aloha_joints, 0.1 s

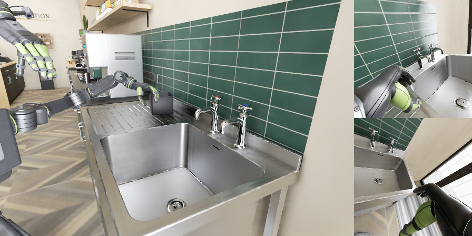R joints 154 0 -90 64 -66 101 -114, 353 72 609, 0 0 -100, 100 0 0, 96, tips 15 -12 123, 21 106 124, 4 106 125, -13 107 122, -28 104 102. L joints 80 94 -53 81 104 -55 10, 470 587 412, 47 -30 -83, -86 -34 -37, 43, tips 15 -18 124, 21 -76 125, 4 -76 125, -12 -76 122, -27 -78 109. Torso joints 246. Camera 901 -369 677, -27 91 -32, 96 29 1
[1.403, 1.642, -0.933, 1.409, 1.816, -0.958, 0.168, 0.45, 0.015, -0.018, 0.124, 0.021, -0.076, 0.125, 0.004, -0.076, 0.125, -0.012, -0.076, 0.122, -0.027, -0.078, 0.109, 2.681, 0.002, -1.576, 1.110, -1.147, 1.767, -1.991, 1.00, 0.015, -0.012, 0.123, 0.021, 0.106, 0.124, 0.004, 0.106, 0.125, -0.013, 0.107, 0.122, -0.028, 0.104, 0.102, 0.246]

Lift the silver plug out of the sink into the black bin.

[1.443, 1.511, -1.062, 1.394, 1.764, -0.940, 0.243, 0.45, 0.015, -0.018, 0.124, 0.021, -0.076, 0.125, 0.004, -0.076, 0.125, -0.013, -0.076, 0.122, -0.028, -0.078, 0.109, 2.680, 0.004, -1.575, 1.114, -1.148, 1.766, -1.988, 1.00, 0.015, -0.012, 0.123, 0.021, 0.106, 0.124, 0.004, 0.106, 0.125, -0.013, 0.107, 0.122, -0.028, 0.104, 0.102, 0.247]
